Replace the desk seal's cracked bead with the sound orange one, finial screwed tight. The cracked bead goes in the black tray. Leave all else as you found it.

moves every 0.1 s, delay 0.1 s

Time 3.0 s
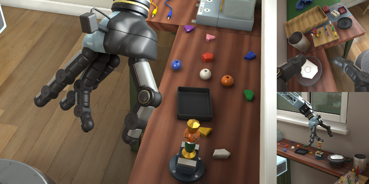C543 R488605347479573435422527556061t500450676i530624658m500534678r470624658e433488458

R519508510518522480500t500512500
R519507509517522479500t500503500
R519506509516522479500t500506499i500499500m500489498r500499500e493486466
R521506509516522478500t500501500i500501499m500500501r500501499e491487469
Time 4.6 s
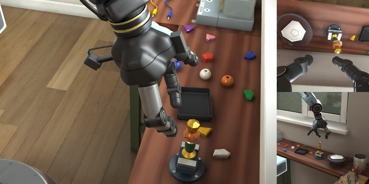C543 R515613360537593492521500598044t500465676i530624657m500533678r470624657e420469414

R502501502501502501500t500502500m500497500
R505502504502505504500t500505499i500496503m500493498r500496503e514507516
R511503508504509508500t500501500i500500499m500499500r500500499
R516505513505513512500i500501499r500501499
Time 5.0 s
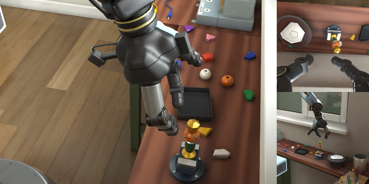C543 R516613362533594492526499597038t500467676i530622659m500529677r470622659e423470417

R519506514506516514500
R521507515506518515500
R519508514506518515500e543535526
R516509511506515513500e537532517
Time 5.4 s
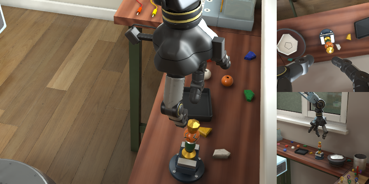C543 R524616368511599496549499587041t500467676i530625657m500531678r470625657e439482431

R511510508505511509500
R506512504
R503512502
hold
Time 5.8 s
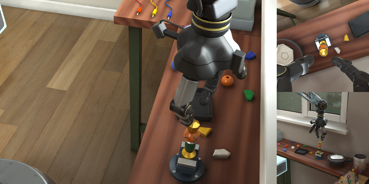C543 R528621372500600500561500580041t500467676i530625657m500531678r470625657e452493435

hold
hold
hold
R500507500t500503500m500497500
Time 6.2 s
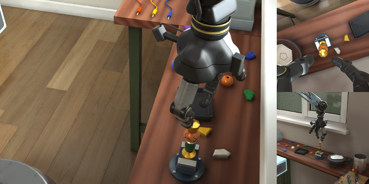C543 R528622372500600500560500580041t500467676i530625657m500531678r470625657e452493435

R500514500m500496499
R500519501t500510498i500495504m500485496r500495504
R500519501t500502500i500500501m500498500r500500501e509509503
R500516500500501500500t500505499i500499501m500494499r500499501
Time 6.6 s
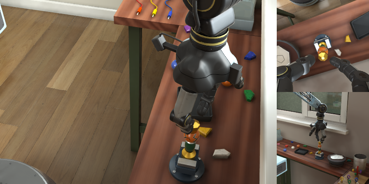C543 R528628372500600500560500580028t500472675i530623658m500523676r470623658e454495435

R500512500t500498501i500502498m500505502r500502498
R500506500
Ri500501499r500501499
R500500500
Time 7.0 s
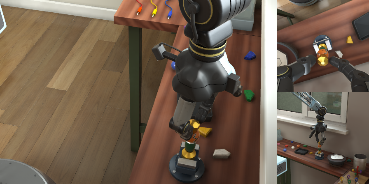C543 R528632372500600500561500579031t500472676i530624657m500526678r470624657e457498435

Rt500503500m500497500
Rt500505500m500496500
Rm500496500
Rt500505500m500496500
Rt500505500m500496500
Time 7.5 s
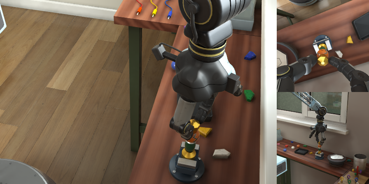C543 R528632372500600500561500579025t500475676i530625657m500523678r470625657e457498435

Rt500502499m500496499
Rt500510496i500496504m500485494r500496504
Rt500518493i500493506m500473488r500493506
Rt500520492i500493506m500471487r500493506
Rt500520492i500492506m500471487r500492506
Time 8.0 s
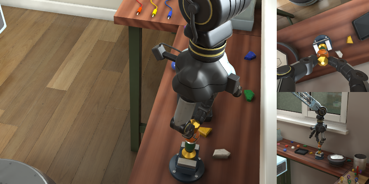C543 R528633372500600500561500579019t500478675i530622659m500520677r470622659e457498435

Ri500492506r500492506
Ri500492506m500472487r500492506
Ri500492505m500473488r500492505
Rt500518493i500492505r500492505
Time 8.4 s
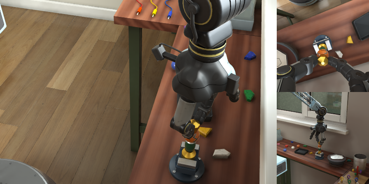C543 R528633372500600500561500579018t500478675i530611667m500519677r470611667e457498435

Ri500492505r500492505
R500498500i500492505m500474489r500492505
Ri500492504r500492504
hold
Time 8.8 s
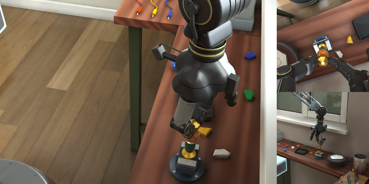C543 R528633372500600500561500579018t500478675i530603672m500519677r470603672e457498435

Rt500517493
Ri500496501m500475489r500496502
R500498500500499500500
R500498500500495500500
R500498500500490500500
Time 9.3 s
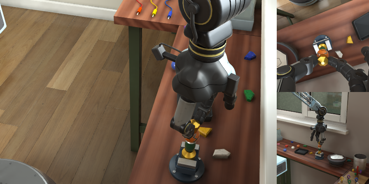C543 R528633372500600500560500580018t500478675i530595676m500519677r470596676e457498435

R500498500500482499500
R500498500500474499500e495493490
R500498500500464500500
R500498500499456500500
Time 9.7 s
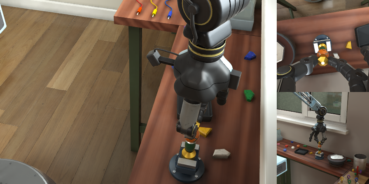C543 R528633372500600500538500593018t500478675i530594676m500520677r470594677e456495432

R500498499500453499500e493488479
R500498500500452499500
R500498500500452500500
R500498499500452500500e493491479
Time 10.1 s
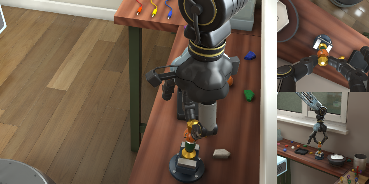C543 R528633372500600500461500592018t500478675i530594676m500520677r470594677e452490420

R500498499500459500500
R499498499500472499500e492491474
R499498499500482499500e489489465
R499498499500486500500t500516494m500476490e489491463
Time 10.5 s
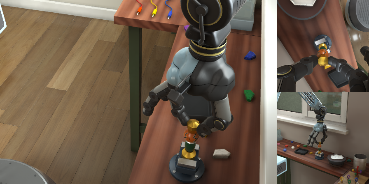C543 R528633372500600500421500561018t500478675i530594676m500520677r470594677e451487412

R500498499500487500500e490493464
R500498498500486500500e490495464
R499498498500486500500e490496464
R499497498500487499500t500515494e490498464
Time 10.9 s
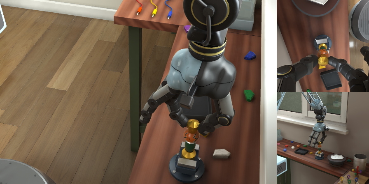C543 R528633372499600500409500542018t500478675i530594676m500520677r470594677e447485397

R499498498500487499500m500477490e490499464
R500498498500486500500e491502464
R500498498500486500500e491503463
R499498498501486500500e491504462
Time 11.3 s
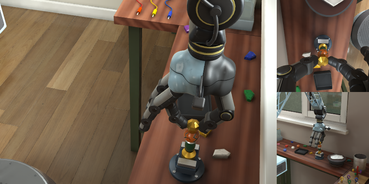C543 R528633372500600499402500522018t500478675i530594676m500520678r470594677e443485382

R499498497501486500500e491507462
R499498497500487500500t500514495m500478491e491509461
R499498497500487500500t500513495m500479492e491511459
R500498497500490500500t500507498m500490497e493510467
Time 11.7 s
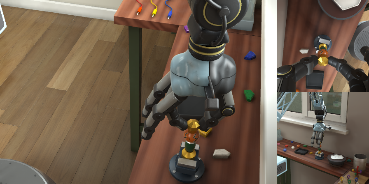C543 R528633373500600500400500500018t500478676i530594676m500520678r470594677e440488366

R500497497t500501500m500500501e495506480
Rt500499500m500500499e496502491
Rm500500499
Rt500499499m500500499
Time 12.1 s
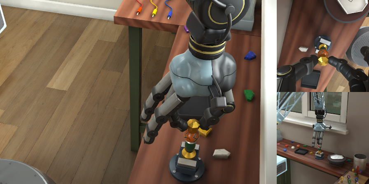C543 R528632372500600500400500491021t500477676i530594676m500522679r470594677e438491356

Rt500498499i500504498m500501499r500504498
R499501500500501500500t500495499m500504499
Rm500504500
Rt500497500i500506497m500503500r500506497
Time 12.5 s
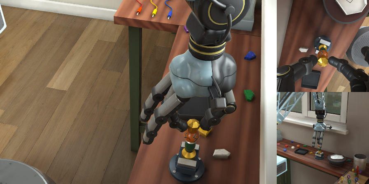C543 R528632372500600500400500492025t500475675i530597675m500523677r470597676e438491356

Ri500513493r500515491
R500500501500501500500i500520488r500518489e499501496
R500500501500507500500t500499501i500516490m500501501r500518488e499501496
R499500501500524500500i500511492r500513490
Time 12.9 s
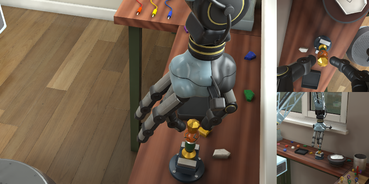C543 R528632372500600500400500492030t500472675i530609668m500526677r470609669e438491355

R499500501500541500500i500508494r500509493
R500499501500548500500i500507495r500506495
R500500500500548500500
R500500499500548500500i500502498
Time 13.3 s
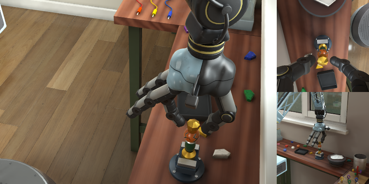C543 R528632372500600500410500544033t500471676i530622659m500527678r470624658e439489361

R500499500500549500500r500501499
R500500500500549500500r500502498
R500500500500548500500
R500500500500548500500i500503497
